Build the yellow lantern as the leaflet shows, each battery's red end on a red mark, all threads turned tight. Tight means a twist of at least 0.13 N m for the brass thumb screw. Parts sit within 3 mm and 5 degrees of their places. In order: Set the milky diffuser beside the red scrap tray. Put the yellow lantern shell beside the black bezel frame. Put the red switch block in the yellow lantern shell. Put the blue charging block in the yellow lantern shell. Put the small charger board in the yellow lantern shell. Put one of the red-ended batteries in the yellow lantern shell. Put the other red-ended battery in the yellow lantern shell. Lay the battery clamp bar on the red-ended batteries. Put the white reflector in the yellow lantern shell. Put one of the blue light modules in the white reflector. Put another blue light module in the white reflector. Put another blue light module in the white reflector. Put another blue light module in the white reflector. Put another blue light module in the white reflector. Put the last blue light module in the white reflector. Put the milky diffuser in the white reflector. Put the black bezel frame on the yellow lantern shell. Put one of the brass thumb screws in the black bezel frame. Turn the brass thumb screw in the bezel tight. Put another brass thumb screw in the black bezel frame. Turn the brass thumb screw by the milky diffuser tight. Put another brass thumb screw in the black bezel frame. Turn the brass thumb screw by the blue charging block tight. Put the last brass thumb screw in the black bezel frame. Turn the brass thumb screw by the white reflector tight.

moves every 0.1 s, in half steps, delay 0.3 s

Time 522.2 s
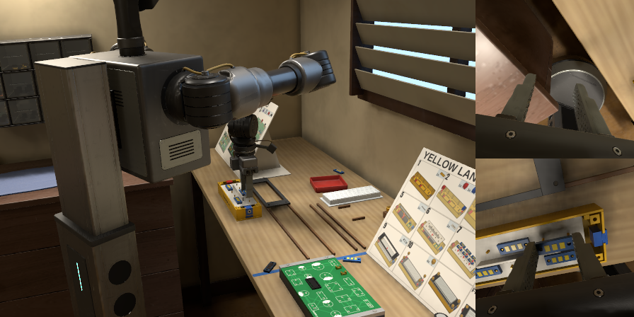C519 R499648597500600500526500404043e548553573 L442637660500600500581500442047e400543696

R503502501
R504504499
R504506499
R502508499
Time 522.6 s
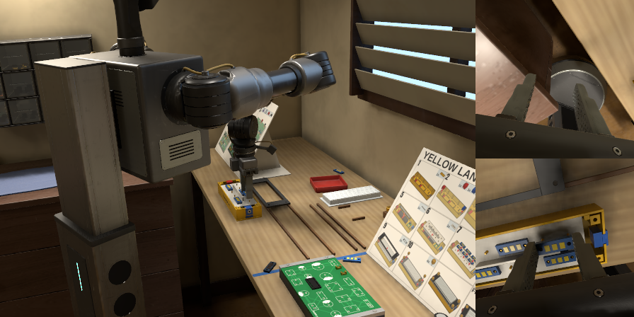C519 R499648597500600500527500404043e548553573 L441637661500600500581500442047e400543696

R500508500
R500506500
R500504500
hold
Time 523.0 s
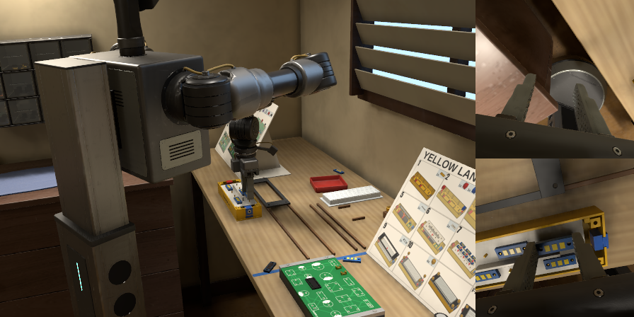C519 R500650597500600500526499404043e548554573 L442637660500600500581500442047e400543696

R500502500
R500502500
R500504500
R500506500
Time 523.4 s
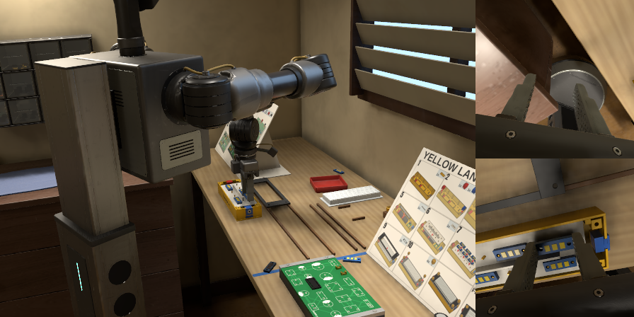C519 R500651597500600500527500404043e548555573 L442637660500600500581500442047e400543696

R500510500
R500510500
R499510498
hold
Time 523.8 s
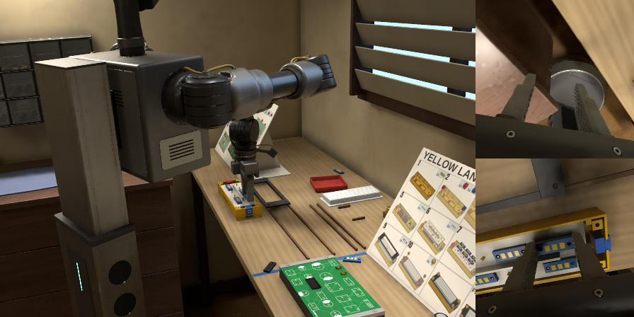C519 R500651597500600500527500404043e548555573 L442637660500600500581500442047e400543696

R500500500
hold
hold
hold
hold
